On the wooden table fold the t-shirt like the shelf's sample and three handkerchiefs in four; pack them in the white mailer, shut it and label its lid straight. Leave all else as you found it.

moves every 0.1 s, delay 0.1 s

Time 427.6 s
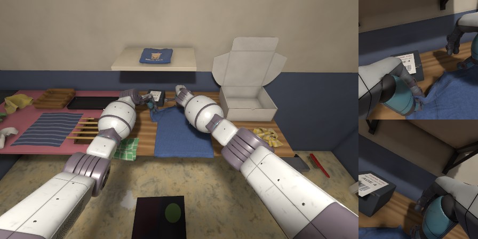C543 R502661471491590543504458590037t521530653i530587655m506587654e560607320 L464671455538592506503505400000t518454654i531439654m506437653e431616312 E500543

R537492472505500500500
R536493472504500500500e554521474
R536497472504500500500e550517474
R537498473504500500500
R538499473503500500500
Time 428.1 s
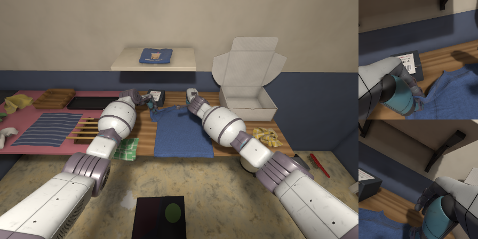C543 R521657457492586550505450586040t521528653i530588655m506588654e587618306 L464670455538592506503505400000t518454654i531439654m506437653e431616312 E500543

R538499473503500501500
R538499473503500501500
R536500474503500500500e538506472
R530499479503500500500e531502478
R522500485
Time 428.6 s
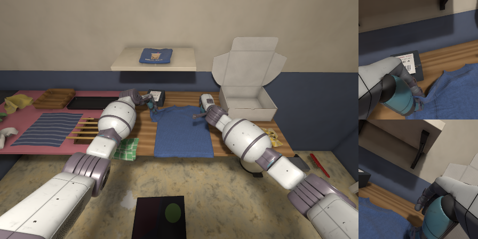C543 R540656443492583555505445583040t521528653i530588655m506588654e606623292 L464670455538592506503505400000t518454654i531439654m506437653e431616312 E500543

R511501492
R504501498
hold
hold
R493499491502499499500t500498500i500502500m500502500
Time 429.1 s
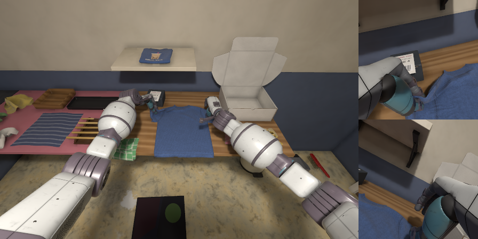C543 R544656440491582556505444583040t521528653i530588655m506588654e609623290 L464671455538592506503505400000t518454654i531439654m506437653e431616312 E500543

R486499481503497499500
R478500470505495499500
R473497464506494498500
R468499458507493498500e504517473
R468499458507493498500e503516474
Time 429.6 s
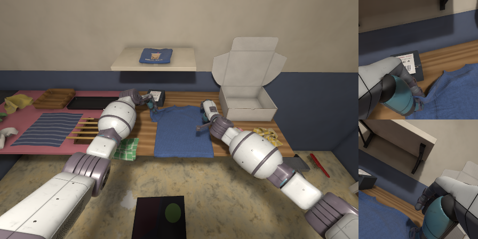C543 R534655427489578561498438578043t521526653i530590655m506590654e611630279 L464671455538592506503505400000t518454654i531439654m506437653e431616312 E500543

R468500458507493498500e501517473
R468499459507493498500e499517473
R468500459507493498500e498516473
R469501459507493499500
R470505458508493500500
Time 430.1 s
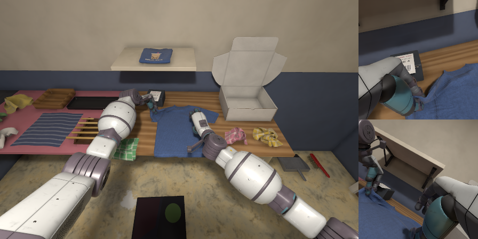C543 R518654406484570569486429569044t521526653i530590655m506590654e610639265 L464670455538592506503505400000t518454654i531439654m506437653e431616312 E500543

R470508458510494502500e479530455
R470511459512495504500e468535447
R471512460513495504500e458535441
R474513464511496504500e458529445
R477513469510496503500e475516463
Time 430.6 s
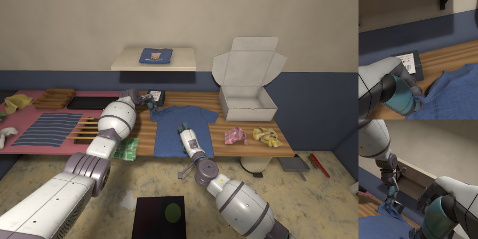C543 R502658385474555580483416552044t521526653i530590655m506590654e595654239 L464670455538592506503505400000t518454654i531439654m506437653e431616312 E500543

R478514470509496503500e503501490
R477514468511496504500e519492508
R476516467512496505500e517491514
R476523468513495506500e508494516
R478527474515495506500
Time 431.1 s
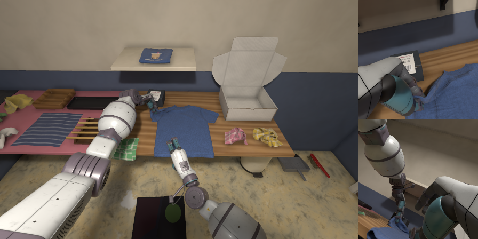C543 R489664368465537586487407534044t521526653i530590655m506590654e598653239 L464670455538592506503505400000t518454654i531439654m506437653e431616312 E500543

R480532480515496506500
R483532485515497506500
R487528490512497505500
R492521494509498504500
R497510498
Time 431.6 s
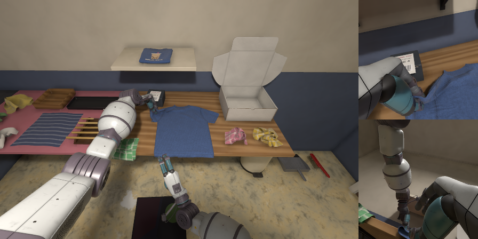C543 R480678359457510590495401509044t521526653i530590655m506590654e590654249 L464670455538592506503505400000t518454654i531439654m506437653e431616312 E500543

R499504499
hold
hold
hold
hold
R500500501
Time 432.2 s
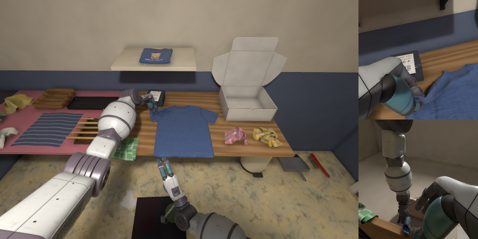C543 R480679358457508590496400507044t521526653i530590655m506590654e589654249 L464670455538592506503505400000t518454654i531439654m506437653e431616312 E500543

hold
R500500501
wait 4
R500500499 L500500499
R500500497 L500500498 B502500500
R500500495 L500500495 B505500500
R500500494 L500500494 B507500500
R500501492 L499502492 B509500500
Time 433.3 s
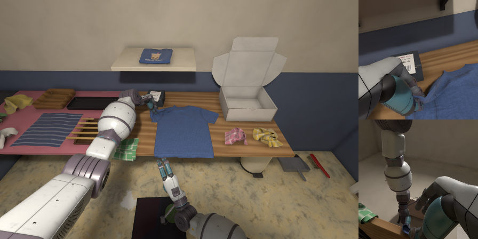C543 R480679357457508590496400507044t521526653i530590655m506590654e589654249 L464670454538592506503505400000t518454654i531439654m506437653e430618311 E500543

R500501490 L499501490 B511500500
R500500487 L500499488 B513500500
R500500486 L500500486 B514500500
R500500485 L500501485 B515500500
R500499485 L500501485 B515500500
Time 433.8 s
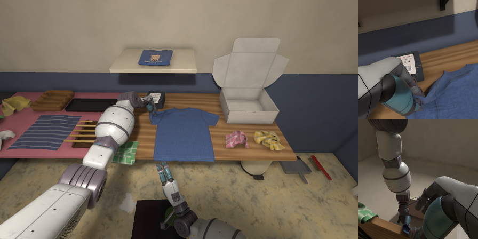C543 R480680351457508590496400507044t521526653i530590655m506590654e591654245 L464670447538592506503505400000t518454654i531439654m506437653e427625305 E500543

R500500484e503501488 L500500485 B516500499
R500500484e503501488 L500500484 B516500499
R500500485e503501490 L500500484 B516500500
R500501485e504501491 L500501485 B516500500
R500501485e504500491 L500501485 B515500500
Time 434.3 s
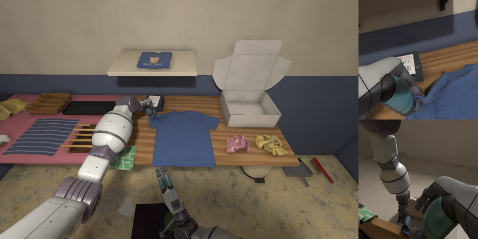C543 R480680343457508590496400508044t521526653i530590655m506590654e593655240 L464670439538592506503505400000t518454654i531439654m506437653e423631297 E500543

R500499487e503500492 L500500487 B514500500
R500499488e502500493 L500499488 B512500500
R500500489e502500494 L500500489 B511500500
R500500491e502500495 L500500491 B509500500
R500500494e501500497 L500500494 B507500500
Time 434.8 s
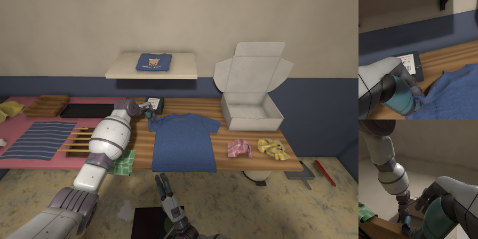C543 R480680336457508590496400507044t521526653i530590655m506590654e595655236 L464670433538592506503505400000t518454654i531439654m506437653e421635292 E500543

R500500496e501500498 L500500496 B504500500
R500499498e500500499
Re500500499 L500499498
hold
hold
